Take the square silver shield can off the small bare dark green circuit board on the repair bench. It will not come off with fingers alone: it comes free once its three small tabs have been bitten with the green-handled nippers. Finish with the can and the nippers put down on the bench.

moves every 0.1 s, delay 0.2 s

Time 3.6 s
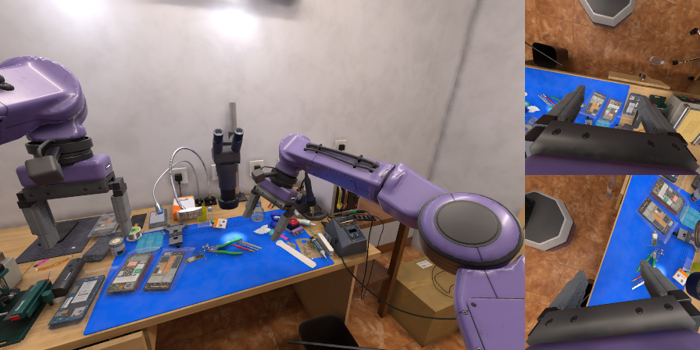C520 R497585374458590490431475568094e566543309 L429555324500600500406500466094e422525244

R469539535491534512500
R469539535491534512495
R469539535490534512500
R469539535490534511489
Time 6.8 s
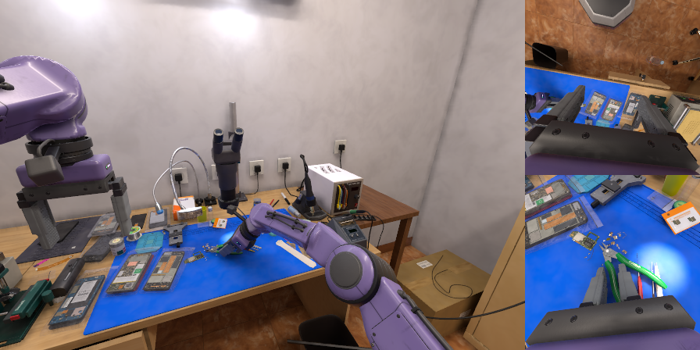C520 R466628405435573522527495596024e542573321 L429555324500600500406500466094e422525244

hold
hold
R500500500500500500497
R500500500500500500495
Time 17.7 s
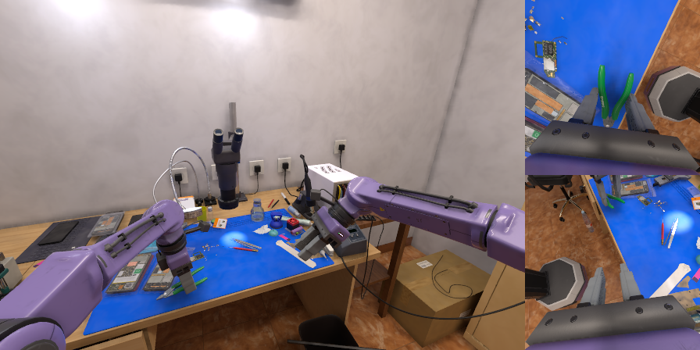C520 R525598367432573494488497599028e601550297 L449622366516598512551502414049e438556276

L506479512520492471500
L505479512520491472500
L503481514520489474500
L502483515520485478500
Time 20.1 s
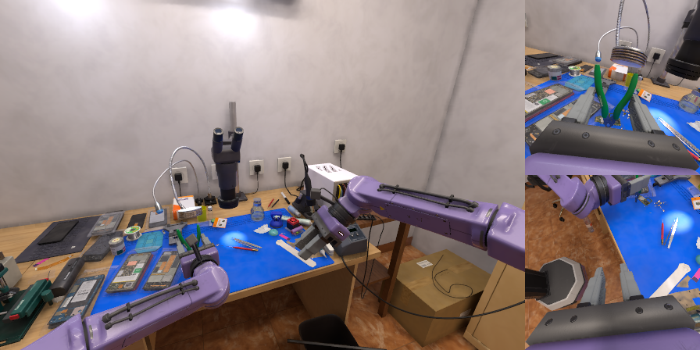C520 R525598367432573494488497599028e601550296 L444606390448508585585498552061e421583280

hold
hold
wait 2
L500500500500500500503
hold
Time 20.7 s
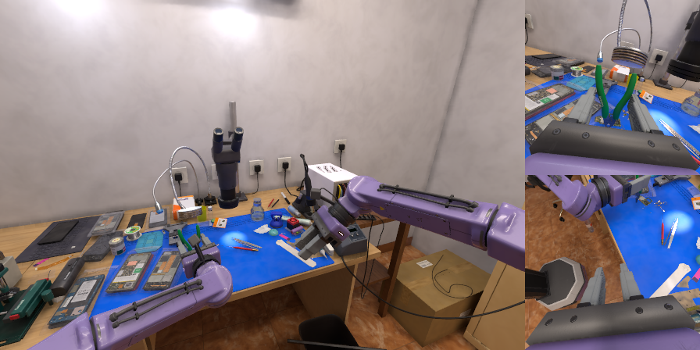C520 R525598367432573494488497599028e601550296 L444606390447507584585498553058e422583280

L500500500500500500497
hold
hold
hold
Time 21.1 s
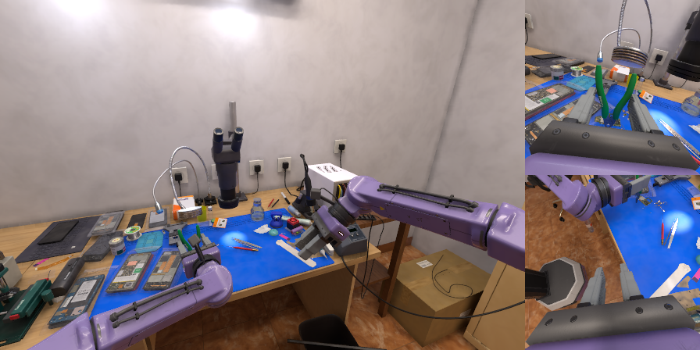C520 R525598367432573494488497599028e601550296 L444607391447507584585498553059e422583280

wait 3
L497499502500500501505
L494500504499499502500
L489500507498499503500
L486501509498499503500
L487501509498499503500
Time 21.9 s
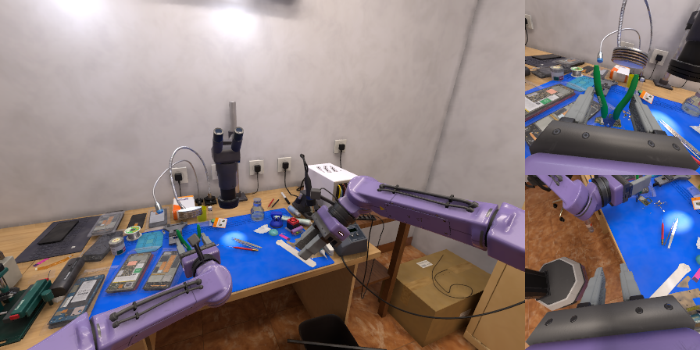C520 R525597367432573494488497599028e601550296 L443606391447507584584499554064e423583280

L490502507
L494502504
L498502501
L499502500
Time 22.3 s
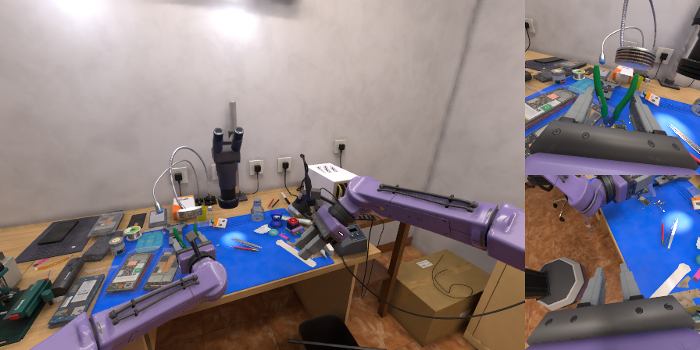C520 R525597367432573494488497599028e601550296 L439607394445507583584503555064e423584280

hold
L499501500
L499500501
hold
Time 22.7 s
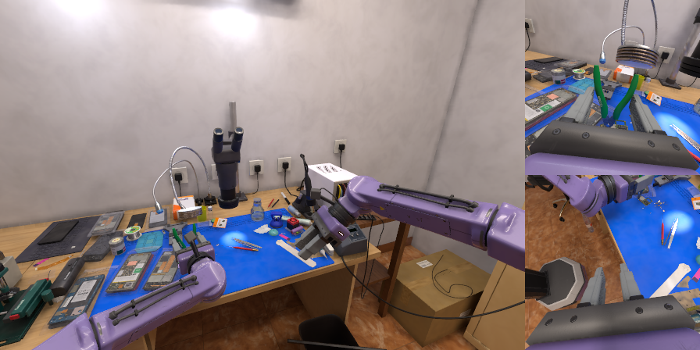C520 R525597367432573494488497599028e601550296 L438608394445507583584503555064e423585280

L500501501
hold
hold
hold
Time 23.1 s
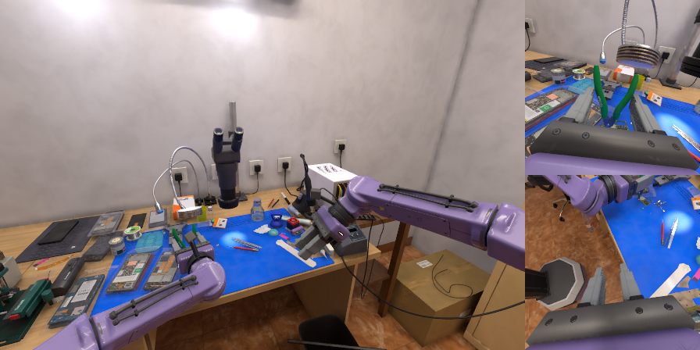C520 R525598367432573494488497599028e601550296 L438608395445507583584503555064e423585280

L500500499500500500492
hold
hold
hold
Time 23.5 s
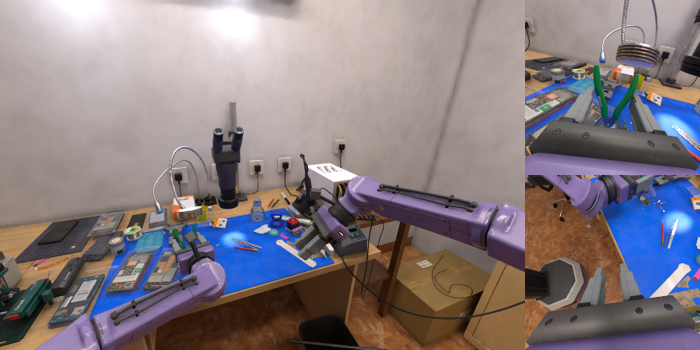C520 R525598367432573494488497599028e601550296 L438608395445507583584503555059e424585280

L500499500500500500496
hold
L500499500500500500490
L500500500500500500490
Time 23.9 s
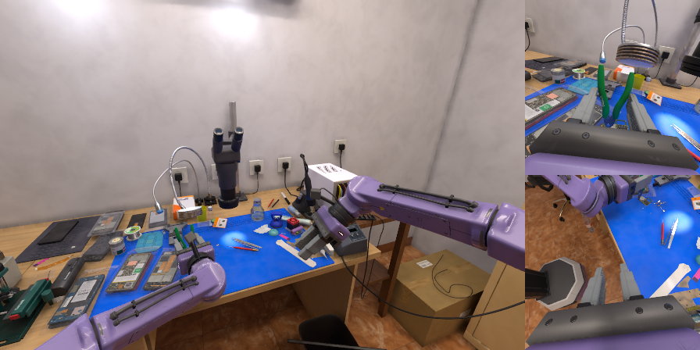C520 R525598367432573494488497599028e601550296 L438608395445507583584503555053e423585280

L500500500500500500490
L500500500500500500490
L500500500500500500490
hold
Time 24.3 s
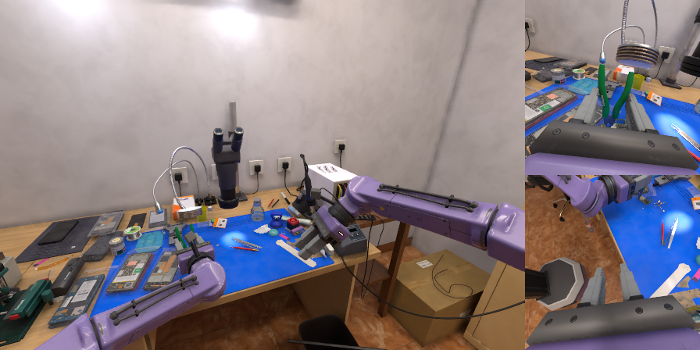C520 R525597367432573494488497599028e601550296 L438608395445507583584503555049e424585280

hold
L500499500
L502499500
L505498501
L509498501
L511498499500498500500
L511498495500495500500
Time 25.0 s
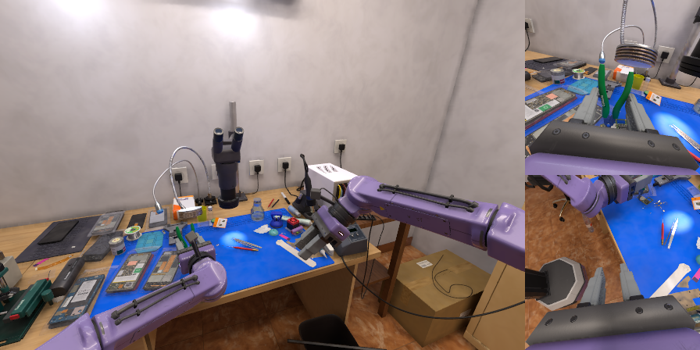C520 R525598367432573494488497599028e601550296 L439608395445507583584503555049e424585280

L510498490500492500500
L508499486500489500500
L506499483500488500500
L505500483500489500500
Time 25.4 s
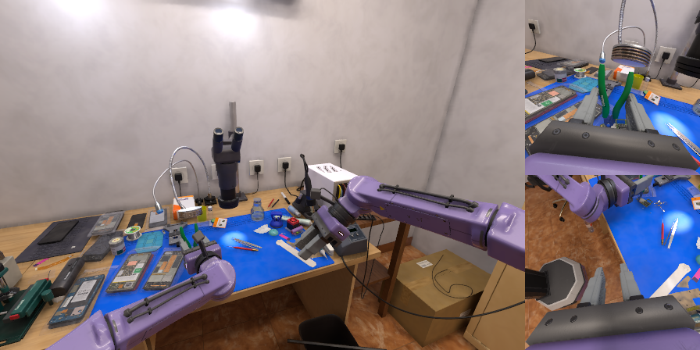C520 R525598367432573494488497599028e601550296 L443607393441507580581503559049e428585281

L504500487500491500500
L503501491500494500510
hold
L500501498500499500506
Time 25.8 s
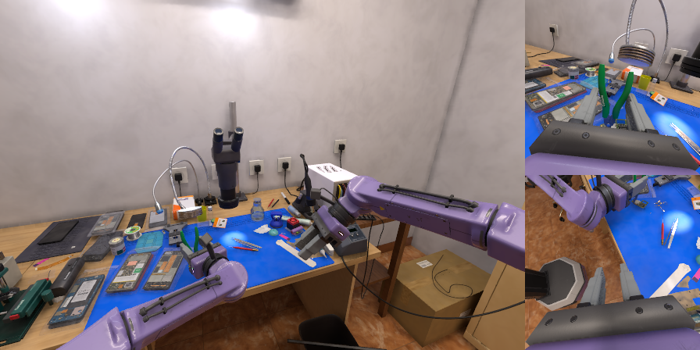C520 R525597367432573494488497599028e601550296 L444608388432507573573503568049e433584282

hold
hold
L500498500
L501496499
L503495498
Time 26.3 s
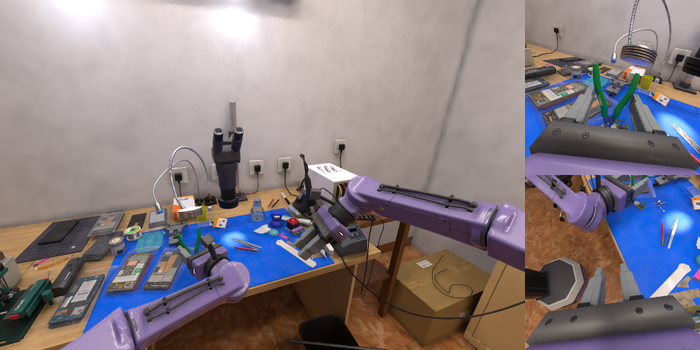C520 R525598367432573494488497599028e601550296 L445608387431507572572503569064e435584282

L507494496
L512495494
L516496492
L515498492
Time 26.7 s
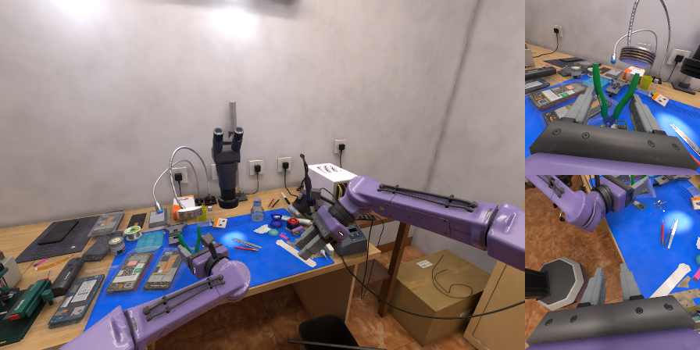C520 R525598367432573494488497599028e601550296 L445607387431508572572503569064e435583282

L512499494
L507499496
hold
hold
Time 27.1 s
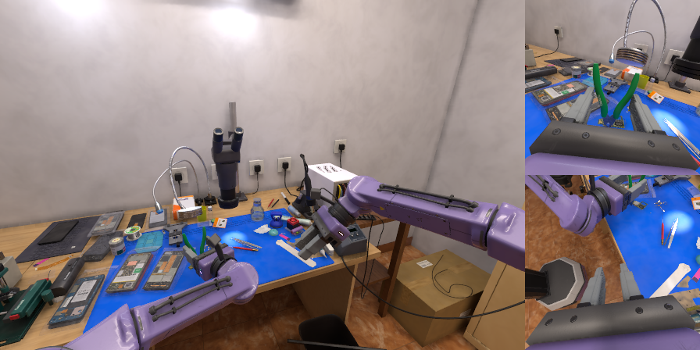C520 R525598367432573494488497599028e601550296 L450606385431507572572503569064e436581282

hold
hold
L497500503
L494501506
L489502511501500500500
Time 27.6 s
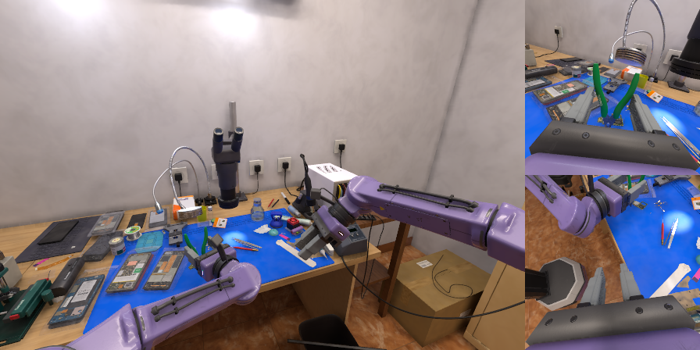C520 R525598367432573494488497599028e601550296 L451606384431507572572503569064e437581282

L485502515
L482502517501501500500
L481502518
L483503515501501499500
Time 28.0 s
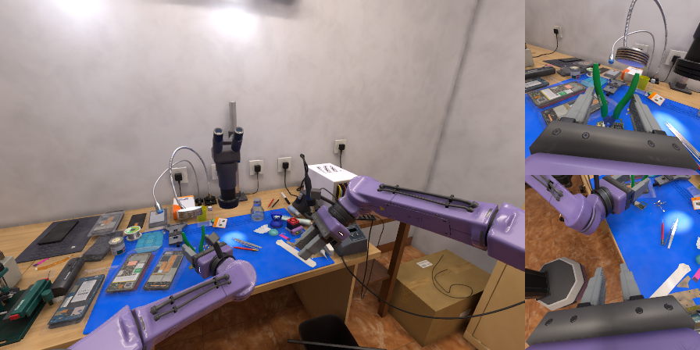C520 R525598367432573494488497599028e601550296 L447606388431507572572503569064e437583282

L487504512
L493504507
L497504504500501500500
hold
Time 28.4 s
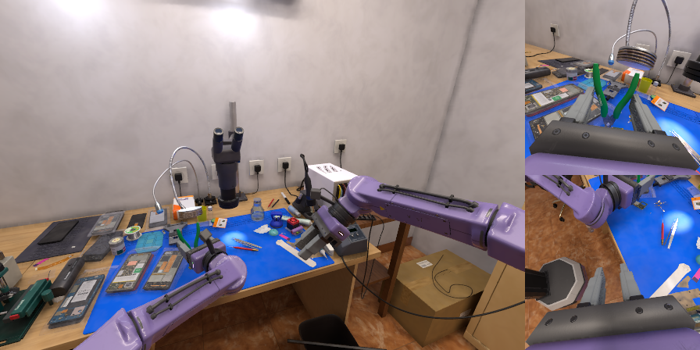C520 R525597367432573494488497599028e601550296 L442607393431507572573502569064e438586282

L500501500
hold
L501501499
hold
L500501499
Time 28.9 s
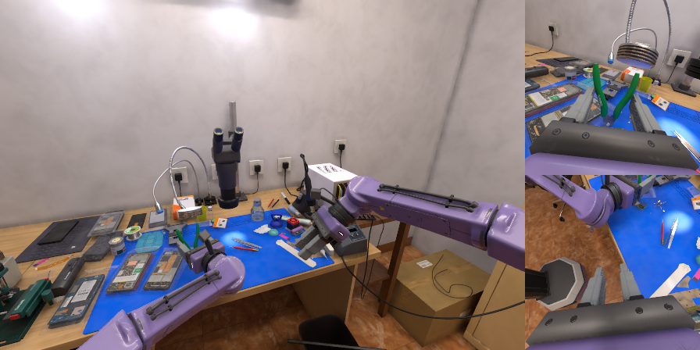C520 R525597367432573494488497599028e601550296 L442608393432507573573502568064e438587282

hold
L500500499500500500492
hold
L500500500
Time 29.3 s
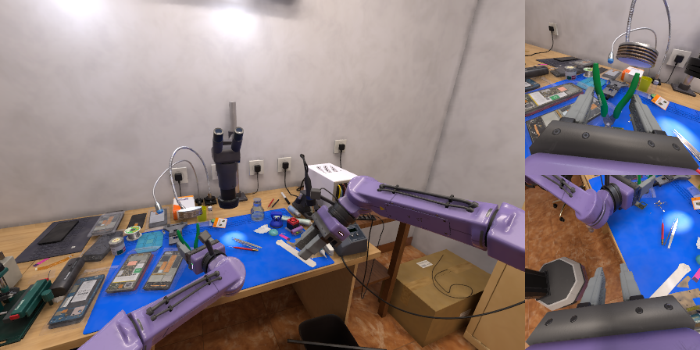C520 R525597367432573494488497599028e601550296 L442609393432507573573502568064e438587282

hold
L500500500500500500497
hold
L500500500500500500490
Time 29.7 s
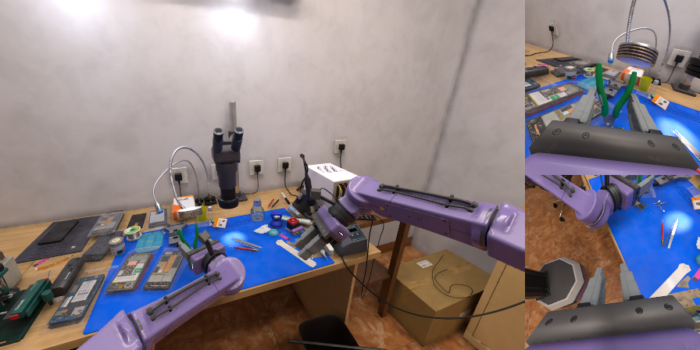C520 R525598367432573494488497599028e601550296 L442609393432507573573502568056e438587282

L500500500500500500490
L500500500500500500490
L500500500500500500490
L500500499500500500490
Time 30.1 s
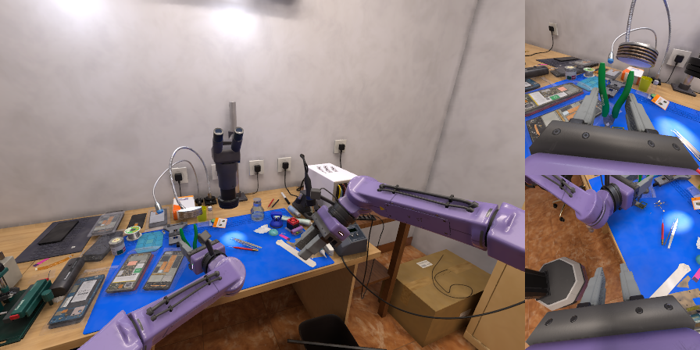C520 R525597367432573494488497599028e601550296 L442609393432507573573502568048e438587283

hold
hold
L499500500
L499500500500500500509
hold
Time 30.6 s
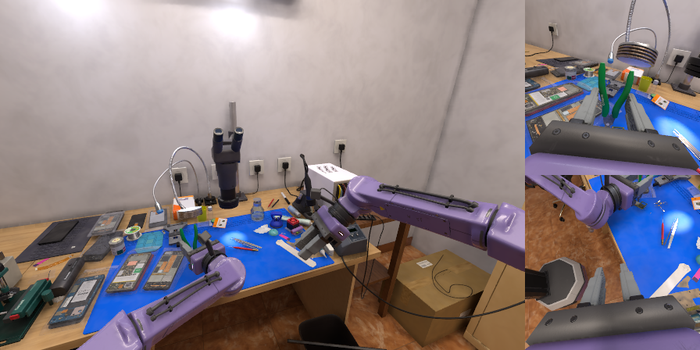C520 R525598367432573494488497599028e601550296 L442609393432507573573502568048e438587282

L500500500500500500512
hold
L500499500
L500497500
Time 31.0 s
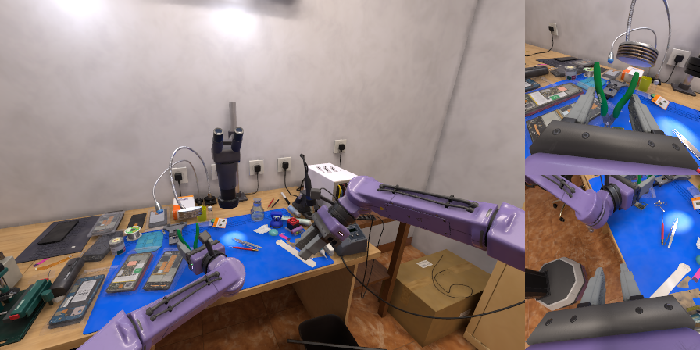C520 R525598367432573494488497599028e601550296 L442609393432507573573502568061e438587282

L500496500
L500494499500504500500
L500493499500509500500
L499493497500517500500e452489494
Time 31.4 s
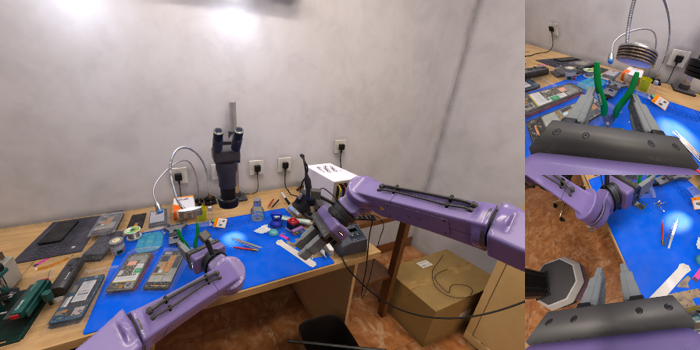C520 R525597367432573494488497599028e601550296 L442608393432507573573502568061e438587282

L499495496500524500500
L499497494500528500500
L501498493501531500500
L502498492500532500500
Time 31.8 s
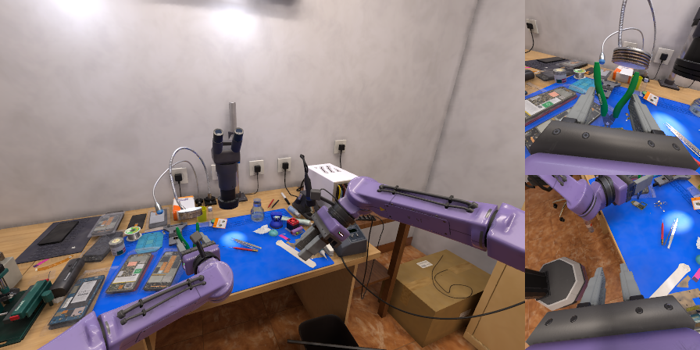C520 R524598367432573494488497599028e601550296 L442607393447507584585502553061e425584281

L503498492500532499500
L502499491500532499500
L502499491500532500500
L501500491500533500500
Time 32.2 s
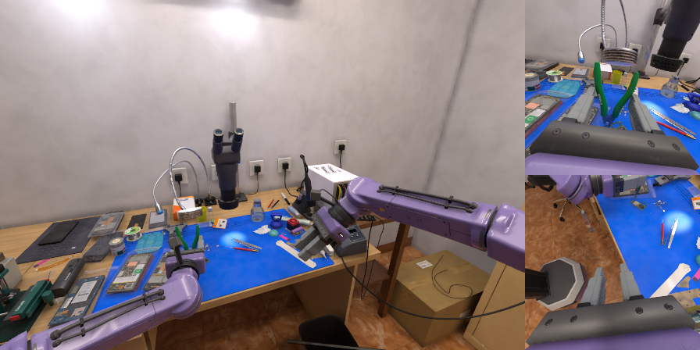C520 R525598367432573494488497599028e601550296 L442606390479507597598502521061e406583273

L500500492500533500500
L499501492500533500500
L497502492500533500500
L497503492500532500500
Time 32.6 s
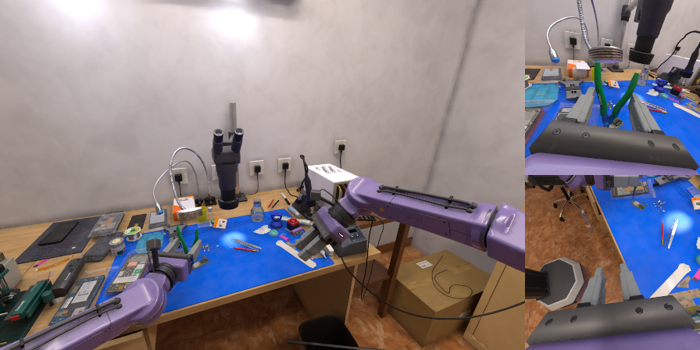C520 R525598367432573494488497599028e601550297 L443606388515507599599502485061e393586264

L495504491500532500500
L495504491500531500500
L493503490500530500500
L495502491500526500500
